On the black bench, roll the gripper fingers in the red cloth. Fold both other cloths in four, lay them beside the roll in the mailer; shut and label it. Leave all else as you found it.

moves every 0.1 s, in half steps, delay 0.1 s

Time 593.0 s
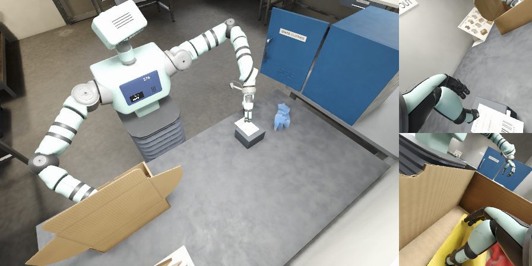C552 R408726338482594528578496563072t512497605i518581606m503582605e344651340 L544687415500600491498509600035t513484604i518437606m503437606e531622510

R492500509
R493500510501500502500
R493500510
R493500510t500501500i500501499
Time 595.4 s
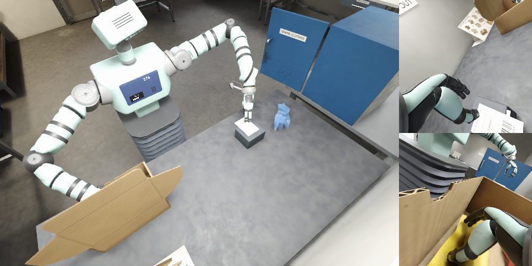C552 R403725344481593530579496562068t512499605i517581606m503580605e339650342 L544687415500600491498509600035t513484604i518437606m503437606e531622510

Rt501499500i501500500
R500498503i500499500m500503500
R498494504i500501500m500501500
R498490504t500501500i500501500
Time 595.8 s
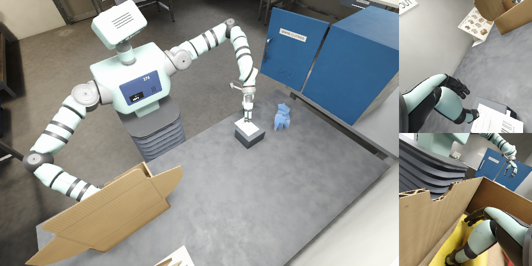C552 R403725344481593530579496562072t513497605i518582606m503582605e339650342 L544687415500600491498509600035t513484604i518437606m503437606e531622510

R499488506t500510501i500494501m500495500
R498490507t500521501i500486501m500492500
R498494507498498501500t500501500i500499500m500498500
R499498508t500499499i500500499m500497500
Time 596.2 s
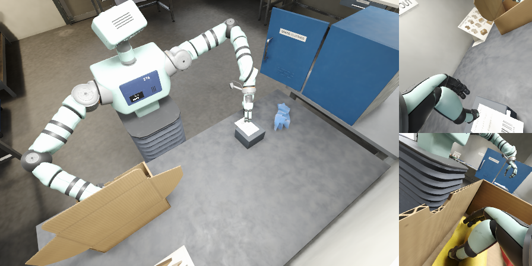C552 R403724345480593530578497562052t513510606i518574607m503576605e338648342 L544687415500600491498509600035t513484604i518437606m503437606e531622510

R500498507500498500500t500494499i500502499m500498500
R499498506500498500500t500500499i500499499m500496500
R501500504i500497500
Rt500504500i500498500
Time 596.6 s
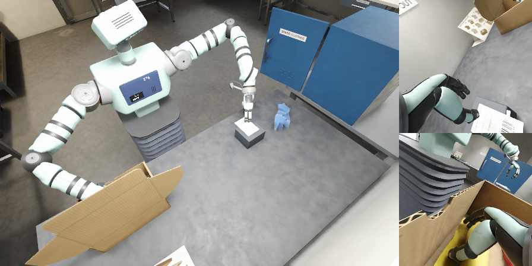C552 R404724346480593529577497563057t513505605i518576605m503574605e339648342 L544687415500600491498509600035t513484604i518437606m503437606e531622510

R502502499t500512499i500493500m500496499
R505500496499500498500t500502500i500499500m500499500
R505498494t500497500m500501500
R506498491496500498500
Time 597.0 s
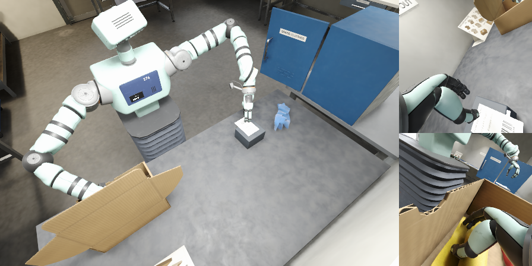C552 R405724345480594529577497563050t513510604i518572606m503572605e340649341 L544687415500600491498509600035t513484604i518437606m503437606e531622510

R506498491i500501500m500501500
R506496491496500498500
R506496491
R506496491496500498500
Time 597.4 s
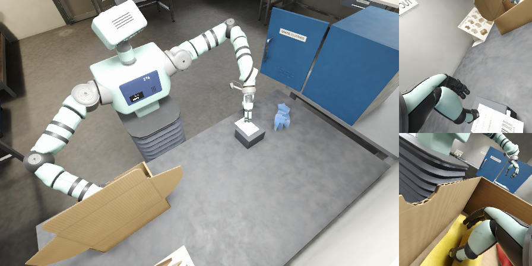C552 R406724343481595526577498563055t513506605i518573606m503573605e341649341 L544687415500600491498509600035t513484604i518437606m503437606e531622510

R507498490
R507498490498500497500
R506496491498500497500
R506496491496500498500
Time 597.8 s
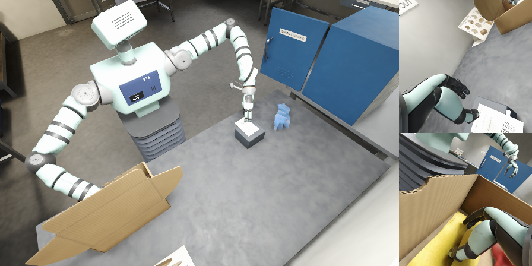C552 R408724340483595525577498563055t513506605i518573606m503573605e342650341 L544687415500600491498509600035t513484604i518437606m503437606e531622510

R506496491494500495500
R506496488492500493500
R506496488492500493500
R507496490491500494500
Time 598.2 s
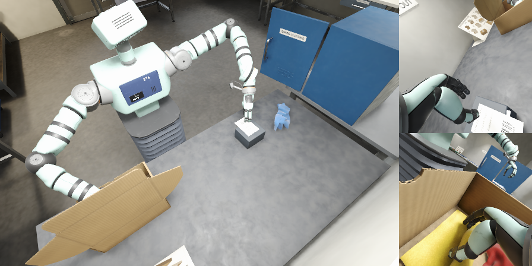C552 R410724337487597520577498564055t513506605i518573606m504573605e342650341 L544687415500600491498509600035t513484604i518437606m503437606e531622510

R506496491491500494500
R506496491492500493500
R506496491492500493500
R504496492494502495500
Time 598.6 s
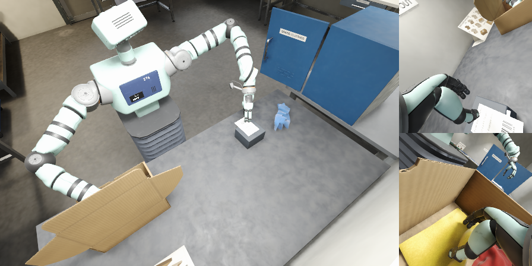C552 R412724335491599513577498564055t513506605i518573606m504573605e341650341 L544687415500600491498509600035t513484604i518437606m503437606e531622510

R504496495
R500498497499500498500
R500498500
hold
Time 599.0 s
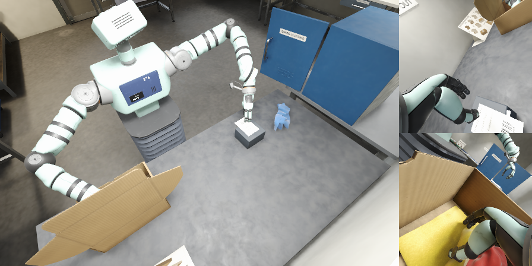C552 R413724334493599512577498563055t513506605i518573606m504573605e341650341 L544687415500600491498509600035t513484604i518437606m503437606e531622510

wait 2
R498496501499500498500
R499496498496502498500
R502496496495502496500
R505494494492504493500
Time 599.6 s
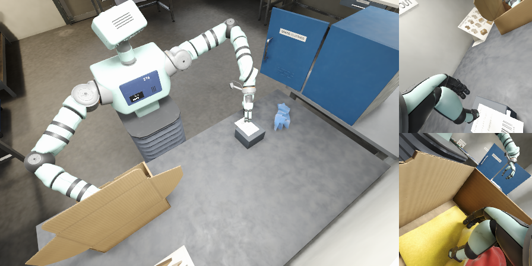C552 R413723333494599510578498563055t513506605i518573606m504573605e340650341 L544687415500600491498509600035t513484604i518437606m503437606e531622510

R504492492492504493500
R504492492492504493500
R506496491492504493500
R506496488492502493500
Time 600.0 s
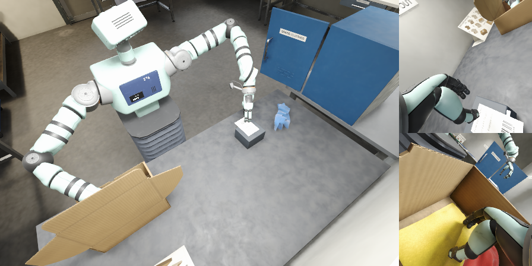C552 R414722331499600504580498561055t513506605i518573606m504573605e339649342 L544687415500600491498509600035t513484604i518437606m503437606e531622510

R507496490494502495500
R507498490492502496500
R506496491491500494500
R504494492494500495500
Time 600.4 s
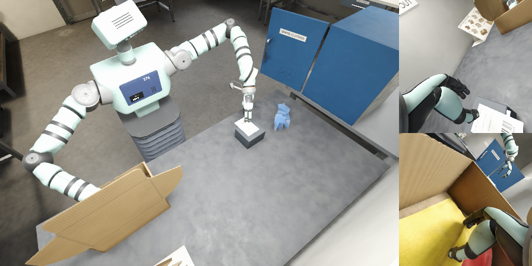C552 R416722329502600500580498559055t513506605i518573606m504573605e339650342 L544687415500600491498509600035t513484604i518437606m503437606e531622510

R500488497499502498500
R497482502503502500500
R495478506504502502500
R493478508505502504500
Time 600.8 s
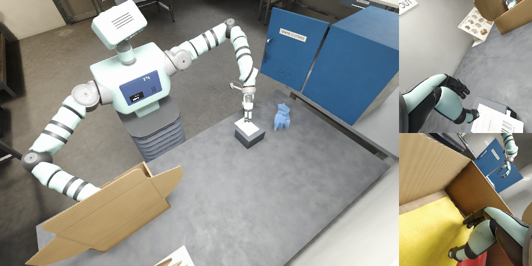C552 R417720328504600498581498559055t513506605i518573606m504573605e338648342 L544687415500600491498509600035t513484604i518437606m503437606e531622510

R490480510505502504500
R490484513505500504500e499484498
R489488516506500505500
R487492515508500507500
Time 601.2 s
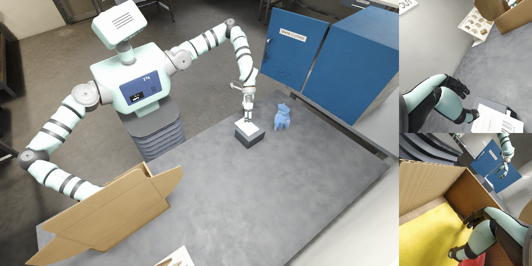C552 R415716330501600502581498558055t513506605i518573606m504573605e337645342 L544687415500600491498509600035t513484604i518437606m503437606e531622510

R487494515509500506500
R487494515508500504500
R490494513505500504500
R492496509
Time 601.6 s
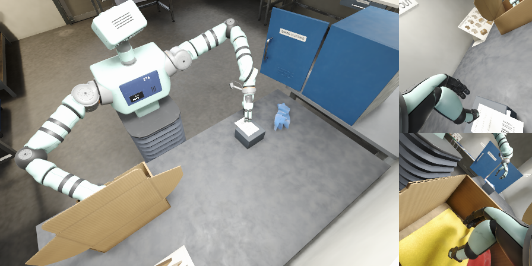C552 R412716333497600508582498558055t513506605i518573606m504573605e336644342 L544687415500600491498509600035t513484604i518437606m503437606e531622510

R496496505501500502500
hold
hold
hold
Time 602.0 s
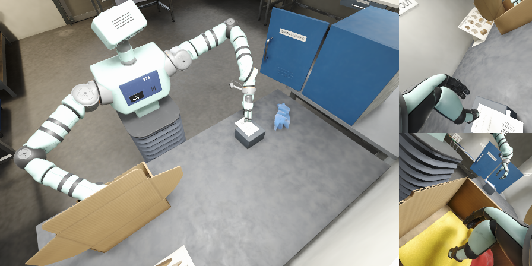C552 R412715334496599509582498558055t513506605i518573606m504573605e336644342 L544687415500600491498509600035t513484604i518437606m503437606e531622510

R498502501
R497506502503502500500t500499500m500501500
R497512502504502502500
R497520502505504504500i500501500
R497524502505504504500t500499500
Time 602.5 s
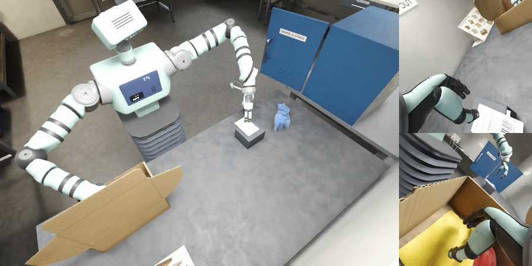C552 R411718334495599511582498557056t513505605i518573606m504574605e337646342 L544687415500600491498509600035t513484604i518437606m503437606e531622510

R497522502504504502500t500499500m500501500
R500520503504504502500
R500516503
R498512501501502502500
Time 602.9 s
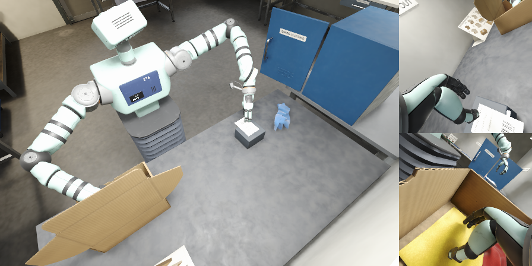C552 R411723335493599515584498554057t513505605i518574606m504574605e338649342 L544687415500600491498509600035t513484604i518437606m503437606e531622510

R498510501
R497506502
R495502504500498500500
R496500505502496499500
